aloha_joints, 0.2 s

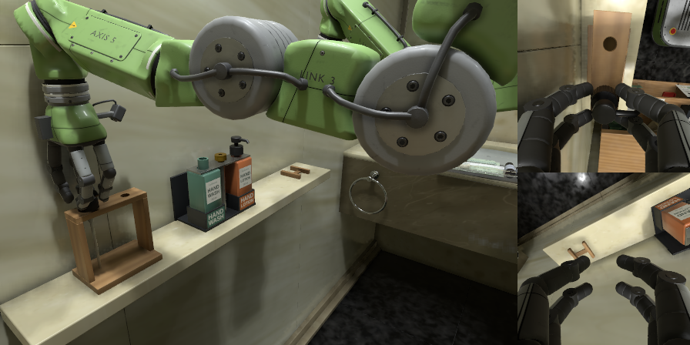R joints 7 -24 87 68 59 -147 -12, 513 -247 234, 32 -4 -95, 40 91 10, 29, tips 18 -23 147, 18 23 147, -18 22 147, -18 -22 146. L joints 11 20 68 18 48 -132 40, 609 301 160, 2 1 -100, -100 -5 -2, 24, tips 18 20 146, 18 -20 147, -18 -20 147, -18 20 147. Torso joints 770. Base. Camera 67 532 386, 58 -74 -35, -79 -61 -1
[0.193, 0.341, 1.186, 0.318, 0.836, -2.298, 0.697, 0.19, 0.018, 0.020, 0.146, 0.018, -0.020, 0.147, -0.018, -0.020, 0.147, -0.018, 0.020, 0.147, 0.114, -0.419, 1.522, 1.192, 1.038, -2.572, -0.215, 0.23, 0.018, -0.023, 0.147, 0.018, 0.023, 0.147, -0.018, 0.022, 0.147, -0.018, -0.022, 0.146, 0.770, 0.000, 0.000, 0.000]

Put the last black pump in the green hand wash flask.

[0.195, 0.332, 1.173, 0.330, 0.826, -2.276, 0.682, 0.19, 0.018, 0.020, 0.146, 0.018, -0.019, 0.146, -0.018, -0.020, 0.147, -0.018, 0.020, 0.147, 0.114, -0.413, 1.519, 1.187, 1.037, -2.570, -0.216, 0.23, 0.018, -0.023, 0.147, 0.018, 0.023, 0.147, -0.018, 0.022, 0.146, -0.018, -0.022, 0.146, 0.770, 0.000, 0.000, 0.000]
